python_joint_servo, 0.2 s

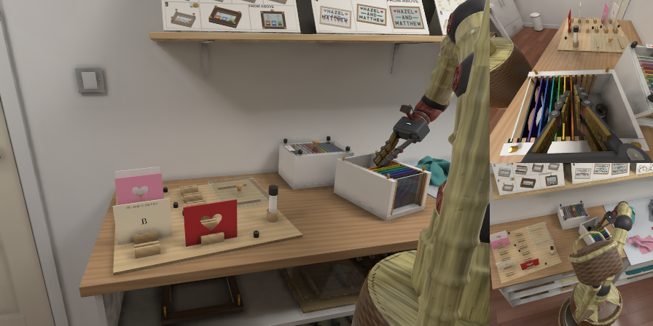R joints 51 28 24 76 30 92 31, 461 -306 145, 4 75 -66, 100 -4 1, 12. Torso joints 114. Base. Camera -204 584 487, 83 -46 -32, -48 -87 0
arm.servo_j([0.888, 0.485, 0.411, 1.330, 0.530, 1.603, 0.541])
arm.gripper.move(0.012)
torso.move(0.114)
base.move(0.000, 0.000, 0.000)

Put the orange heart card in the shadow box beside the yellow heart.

arm.servo_j([0.875, 0.437, 0.401, 1.355, 0.539, 1.625, 0.566])
arm.gripper.move(0.025)
